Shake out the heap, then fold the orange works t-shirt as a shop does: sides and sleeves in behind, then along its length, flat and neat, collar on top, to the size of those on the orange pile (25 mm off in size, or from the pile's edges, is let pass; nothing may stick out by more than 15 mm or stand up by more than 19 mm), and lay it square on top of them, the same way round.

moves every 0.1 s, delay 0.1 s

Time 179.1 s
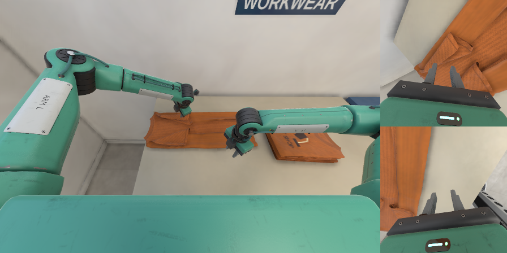C553 R544634315500600500544500410037e634563301 L480642382480592534551540424034e415547333 E500553

R503502497500515499500e503500498 L515508496506511503500
R502501497500515499500 L514508497506511503500
R502501498501516500500 L513508497507510503500
R502502497501516500500 L513508498507510504500
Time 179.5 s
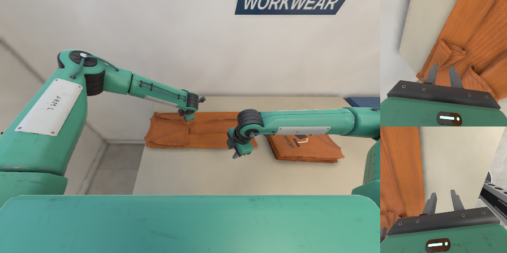C553 R545635314500600500523500403037e635564299 L487646381482587545536549420031e420548334 E500553

R502502497500515500500 L512508499506510504500
R501501497500512500500 L510506500505508503500
R500500498500509500500 L505505500503506501500
L502502499502503500500e504499500
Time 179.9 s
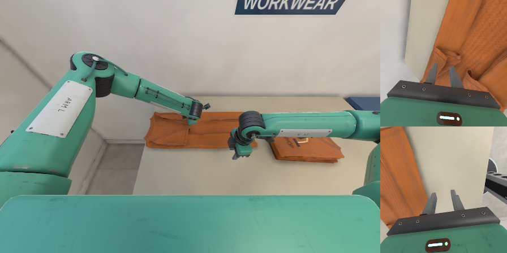C553 R546636314500600500504500400037e636565298 L491649381484582554524557421031e425550334 E500553

Re500499501 Le503498501
R499499499
L499498499500500500500
L499500499
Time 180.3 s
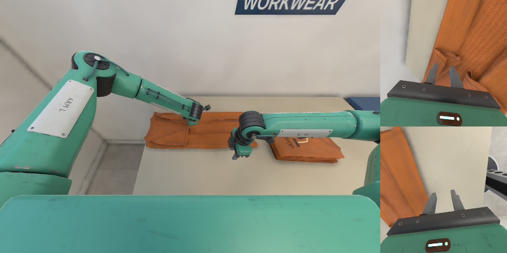C553 R546636314500600500501500400037e636565298 L492650381485582555522557421031e427550334 E500553

hold
R498499499 L498499500
L498499500
hold
hold
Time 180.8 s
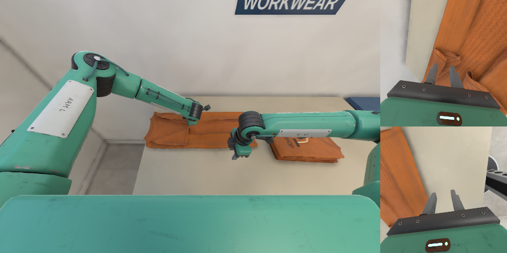C553 R546636314500600500501500400037e636565298 L492650381485582555522557421031e427550334 E500553

hold
L497504500501501500500
L495510501502503501497
L493515502504504501500e493518500
L493518503506505501500e489527499
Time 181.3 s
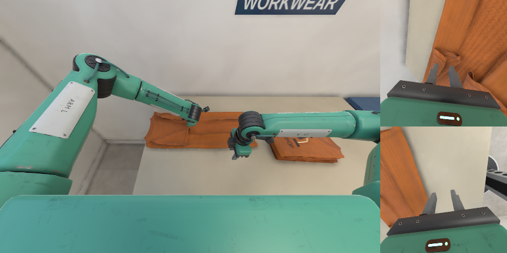C553 R546636314500600500501500400037e636565298 L491653382485581557519559422028e426551334 E500553

L492518505507507501500e489526498
L494515508507507501500e491523498
L495509510505505501500e493519498
L497506508502502500500e493518498
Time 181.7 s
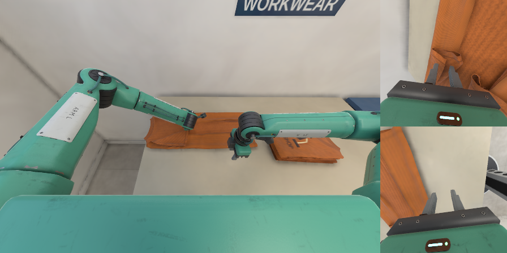C553 R546636314500600500501500400037e636565298 L488660385489575565512566426028e422561334 E500553

Le497507499
L499500501
hold
hold
L498499501
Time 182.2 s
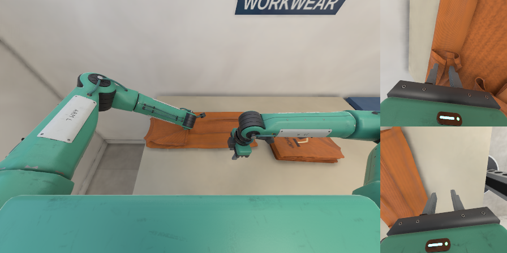C553 R546636314500600500501500400037e636565298 L488660387490574566511567426028e420565333 E500553

L498499503
L498499506
L498499508
L498499508
